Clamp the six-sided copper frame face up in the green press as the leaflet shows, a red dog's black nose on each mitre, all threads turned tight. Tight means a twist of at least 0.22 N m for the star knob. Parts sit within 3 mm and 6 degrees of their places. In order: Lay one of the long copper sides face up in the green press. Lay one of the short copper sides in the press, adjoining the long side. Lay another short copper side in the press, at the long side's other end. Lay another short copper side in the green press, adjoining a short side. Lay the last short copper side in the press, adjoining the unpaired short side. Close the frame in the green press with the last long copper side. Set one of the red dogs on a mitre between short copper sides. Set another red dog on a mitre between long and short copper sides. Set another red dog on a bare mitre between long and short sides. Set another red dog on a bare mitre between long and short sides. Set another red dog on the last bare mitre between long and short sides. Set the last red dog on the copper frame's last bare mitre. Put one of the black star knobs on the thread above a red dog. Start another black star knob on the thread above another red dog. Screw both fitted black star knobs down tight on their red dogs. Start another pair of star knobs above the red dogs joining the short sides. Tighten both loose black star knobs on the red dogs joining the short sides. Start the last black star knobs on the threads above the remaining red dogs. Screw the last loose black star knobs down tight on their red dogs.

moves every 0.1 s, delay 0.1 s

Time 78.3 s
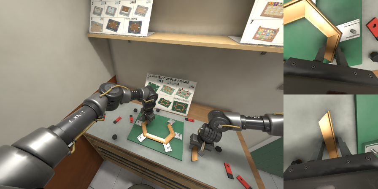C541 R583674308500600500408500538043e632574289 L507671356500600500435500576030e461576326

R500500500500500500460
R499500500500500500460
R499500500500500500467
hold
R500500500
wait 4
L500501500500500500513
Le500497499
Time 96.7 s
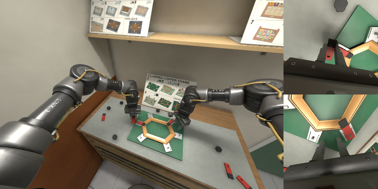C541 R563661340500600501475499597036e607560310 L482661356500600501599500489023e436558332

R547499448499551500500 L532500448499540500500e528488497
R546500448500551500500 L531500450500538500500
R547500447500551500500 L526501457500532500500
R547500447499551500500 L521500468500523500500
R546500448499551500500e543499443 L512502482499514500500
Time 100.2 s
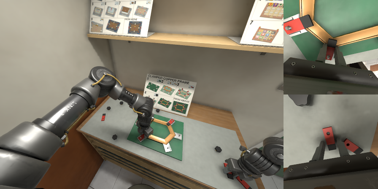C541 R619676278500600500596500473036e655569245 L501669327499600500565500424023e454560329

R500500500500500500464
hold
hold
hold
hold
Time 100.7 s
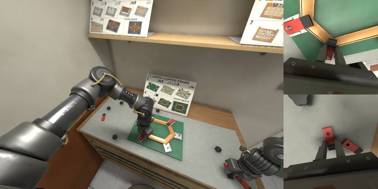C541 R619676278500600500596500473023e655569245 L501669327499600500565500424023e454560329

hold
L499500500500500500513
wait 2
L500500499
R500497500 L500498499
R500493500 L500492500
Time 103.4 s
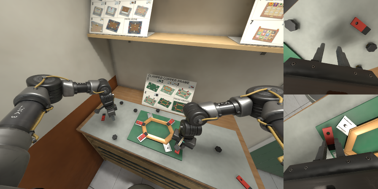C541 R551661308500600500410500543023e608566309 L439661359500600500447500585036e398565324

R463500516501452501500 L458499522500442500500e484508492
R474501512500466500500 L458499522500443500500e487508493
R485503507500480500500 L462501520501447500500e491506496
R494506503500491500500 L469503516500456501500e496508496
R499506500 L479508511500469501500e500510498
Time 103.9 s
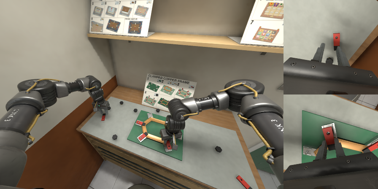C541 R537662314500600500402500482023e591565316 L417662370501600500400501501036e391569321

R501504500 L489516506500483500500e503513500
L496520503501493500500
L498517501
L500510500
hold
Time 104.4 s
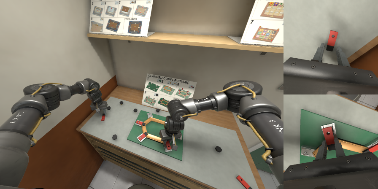C541 R537663314500600500402500482023e591566316 L414668372501600500401501485036e392574321

hold
hold
hold
L499500500
R499500500 L499502500
R499501500 L499504500
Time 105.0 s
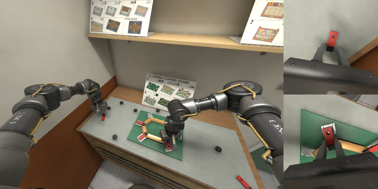C541 R537663314500600500402500482023e590566316 L414669372501600500401501486036e392574321

R499503500 L500506499
R500504500 L500506499
R500505500 L501506500
R500506500 L501506500
R500506500 L500506500
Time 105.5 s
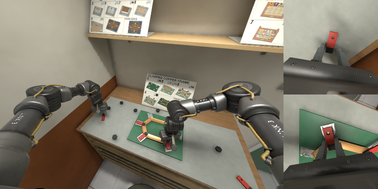C541 R537665314500600500402500482023e590567316 L414671372500600500401500486036e393576321

R500506500 L500506500
R500506500 L500505500
R500507500 L500505500
R500505500 L500504500
hold
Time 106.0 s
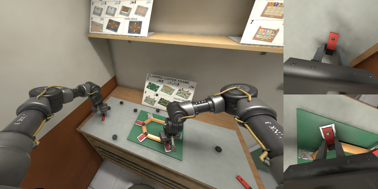C541 R537668314500600500402500482023e590570316 L414674372500600500401500486036e394578321

hold
L500500500500500500464
hold
R501500500
hold
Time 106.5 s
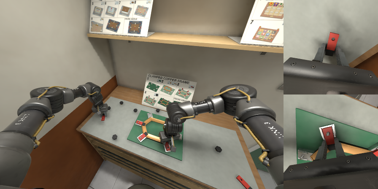C541 R537669314500600500402500482023e590570316 L414675372500600500401500486025e394578321

hold
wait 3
R500500499500499500513
hold
hold
hold
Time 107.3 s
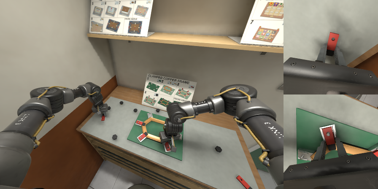C541 R537669314500600500402500481036e590570316 L414675372500600500401500486023e394578321

R500498500 L500497500
R500492500 L500492500
R500486500 L500482500
R500480500 L500470499
R500481500 L500466499
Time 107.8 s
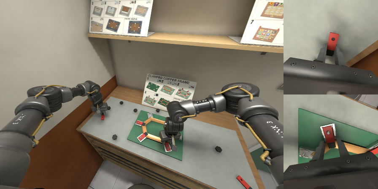C541 R537664314500600500402500481036e590567316 L414669372500600500401500486023e392575321

R500487500 L500471499
R500495499 L501483499
R500499500 L500493500
hold
hold
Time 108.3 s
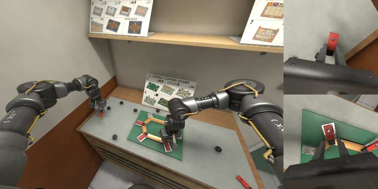C541 R537661314500600500402500481036e591564316 L414661372500600500401500486023e390570320

hold
hold
B500500493
B500500480
L502499500 B500500464
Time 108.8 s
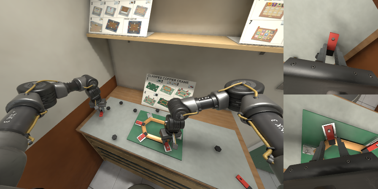C541 R537661314500600500402500481036e590564317 L414661372501600500401501486023e390570320

L503499501 B500500450
R503500499 L504499501 B500500439
R503500499500501501500 B500500431
B500500426
L501499499 B500500427
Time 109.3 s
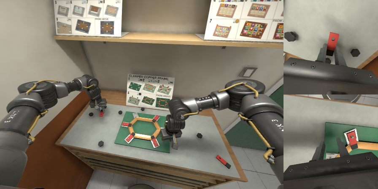C541 R537661314500600500402500482036e588564318 L415661372501600500401501486023e388570318

B500500430
B500500438
L499499500 B500500448
B500500461
L498500499 B500500476
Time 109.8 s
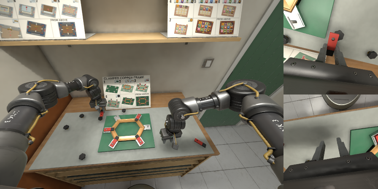C541 R537661314499600500402499482036e590564317 L414661372500600500401500486023e389570319

R498500500 L497500499
R497500500 L497500499
hold
R499499500
hold
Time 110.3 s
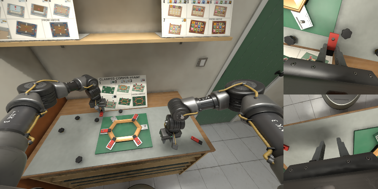C541 R537661314500600500402500482036e592564316 L414661372501600500401501486023e390570320

hold
L500500499
R500500500
hold
hold
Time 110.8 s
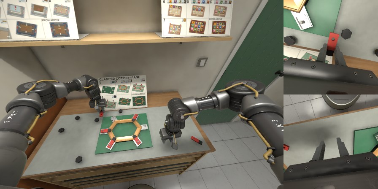C541 R537661314500600500402500482036e591564316 L414661371500600500401501486023e390570320

hold
R504500500500499500500 L502499499500503500500
R510500501500496500500 L503500498500508500500e501493501
R524500502500491500500 L508500496500520500500
R540500504500485500500 L512499493500532500500
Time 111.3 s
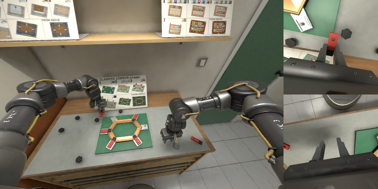C541 R539661315500600500402500479036e593564315 L415661371500600500400500492023e390570320

R555500505500479500500 L518499490500544500500e503491503
R564500506500476500500 L521499489500551500500e505488503
R568500506500475500500 L522499489500555500500
R567500507500475500500 L521499489500555500500
R567500507500474500500 L521500488500556500500
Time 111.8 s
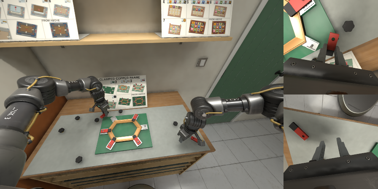C541 R566661318500600500416500446036e614561305 L423661367500600500424500564023e392565322

R564500506500475500500e541490465 L521500488500556500500
R554502505500479500500 L521499489500555500500
R543506504500483500500 L521499489500556500500
R525514503500489500500 L520500489500556500500
R512520501 L521500489500556500500
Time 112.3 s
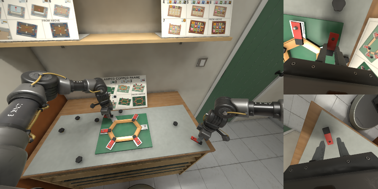C541 R593663321499600499439499420036e632559291 L433661361500600500506500600023e396561324

R503518500 L520500489499553500500
R500512500 L518500490499548500500
R500506500 L514501492500537500500e511491504
L509502494500525500500
L505504497500513499500
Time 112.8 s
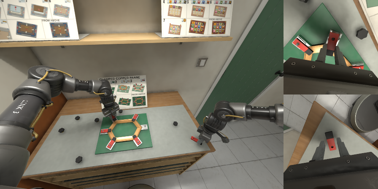C541 R594669321500600499441499419036e632563290 L442662357499600500576500565023e403557326

L502506499500505499500
hold
L499502501
hold
hold
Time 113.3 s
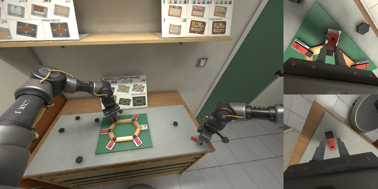C541 R594669321500600499441499419036e632563290 L443664356500600500579500561023e403558326

L500500499
hold
hold
hold
L500500499
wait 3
R500501500 L500500501
R500503501 L500500502
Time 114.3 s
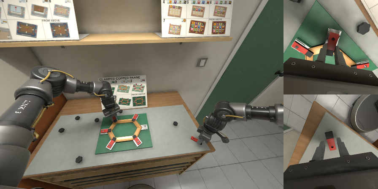C541 R594669321500600499441499419036e632563290 L443664356500600500579500561023e403558327

R500505501
R500506501 L500501501
R500507500 L500502500
R500507500 L500503500
R500506500 L500504500
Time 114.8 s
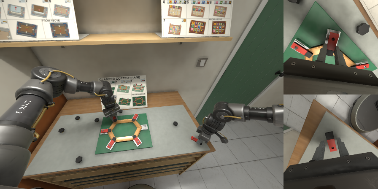C541 R594672321500600499441499419036e632565291 L443664357500600500579500561023e403559327

R500505500 L500505500
R500506500 L500506500
R500506500 L500506500
R500505500 L500506500
R500503500 L500506500
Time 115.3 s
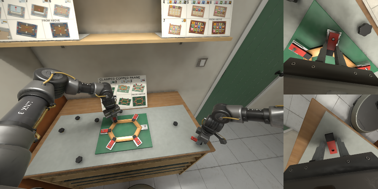C541 R594675321500600499441499419036e631567291 L443667357500600500579500561023e404561327

L500506499
L500504499
hold
hold
R500500500500499500464
hold
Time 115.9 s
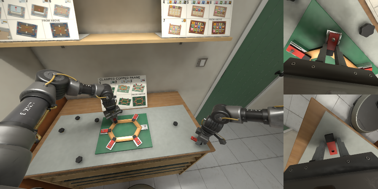C541 R594676321500600499441499419036e631567291 L443669357500600500579500561023e404562327

hold
hold
hold
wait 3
L500500500500500500513
hold
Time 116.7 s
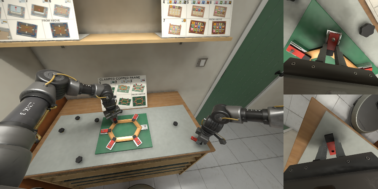C541 R594676321500600499442499419023e631567291 L443669357500600500579500561023e404562327

hold
hold
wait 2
R500497499 L500497500
R500492499 L500492500
R498482500500502500500 L497485499
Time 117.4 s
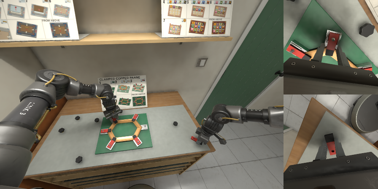C541 R594675321500600499442499419023e631567291 L443668357500600500579500561036e404562327

R494470501500504500500 L492480498500501500500
R482466504500512500500 L478481495500503500500
R466471508500523500500e483484518 L460489492500505500500e462494485
R448482512500535499500 L442496489500507500508e451498478
R435491515500543499500 L431501487500508500500e444504471
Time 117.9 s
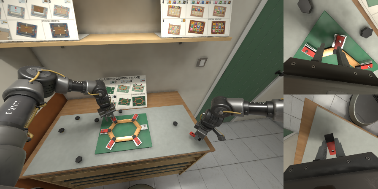C541 R586663323499600500426499433023e629560293 L432661355500600500582500558036e395556324

R427497517500549500500 L426501486500509500500e443505466
R426500517500551500500 L425501484499509500500
R427500517500551500500 L426499484499509500500e451503462
R428500516500551500500 L426500484500509500500e455504460
R427499517500551500500 L426500485500509500500e461503461
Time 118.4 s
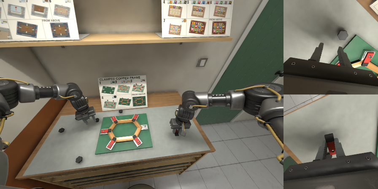C541 R549661332500600500401500515023e599565313 L394661347500600500590500543044e366559304

R426500517501552500500e433509521 L425500485500509500500e466504462
R427500516501551500500e430504517 L426500485500509500500e471506464
R427499517501551500500e429504511 L426499485500509501500
R429499516500550500500e427502506 L431500485500508501500
R433500515500548500500e426497501 L442501487500507501500
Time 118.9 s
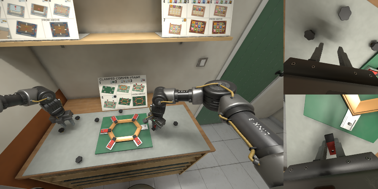C541 R514661339500600499446501584023e565568320 L359661339500600500595500530044e353560287

R444501513501540500500e437497497 L457505491500505500500e492509488
R460501510501529500500e455501495 L475511495500503500500
R478504506501516501500 L489515497
R491506503500507501500 L498512500500501501500
R499506501 L502508500
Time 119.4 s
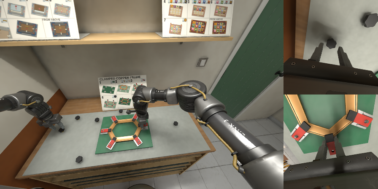C541 R496662343500600500486500599023e546568318 L347665336501600500597499525044e352563284

hold
R501501500
R500500499
hold
hold
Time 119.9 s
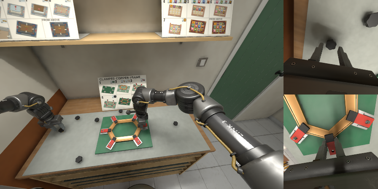C541 R495663343500600500487500599023e545569318 L347667336500600500597500524044e352564285

hold
R501499500 L501499501
R501499500 L501499501
hold
hold
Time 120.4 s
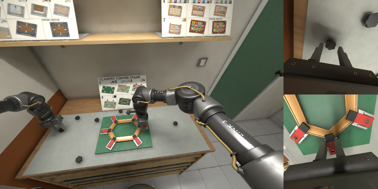C541 R496663343500600500487500599023e545569318 L347667337500600500597500524044e352564285

R501500500
L500501500500501500500
R501501500 L500503501
R500503500 L500505501500502500500
R500505500 L500506501
R500506500 L500506500
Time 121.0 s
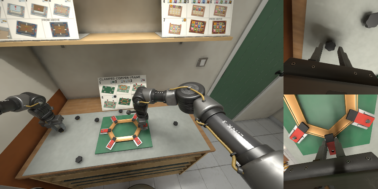C541 R496664343500600500487500599023e545570318 L347668337500600500597500523044e352565286

R500506500 L500505500
R501506499 L500505500
R501506499 L500505500
R501506500 L500505500
R501506500 L500504500
